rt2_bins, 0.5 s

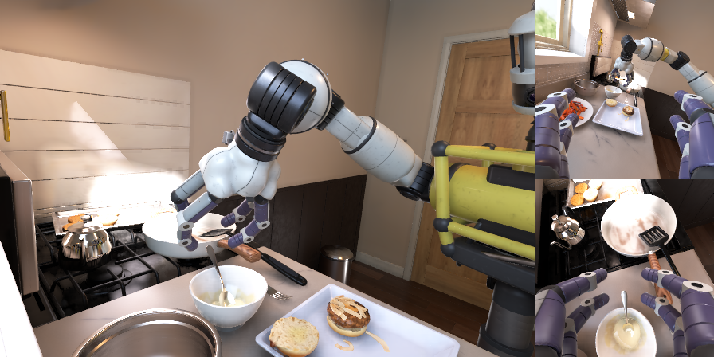R 850 -281 139, 13 -54 -84, -99 -5 -11, 70, tips 29 -48 233, 29 47 232, -29 48 233, -29 -48 233. L 600 310 247, 38 -92 -7, -88 -38 28, 202, tips 29 117 235, 29 -117 234, -29 -117 234, -29 117 234. Camera 1062 310 381, -50 -85 -19, -87 49 7

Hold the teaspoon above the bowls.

0 76 134 174 137 88 128 166 128 128 128 128 128 128 128 128 128 128 128 128 128 128 128 128 128 128 0 128 128 128 128 128 128 128 128 128 128 128 128
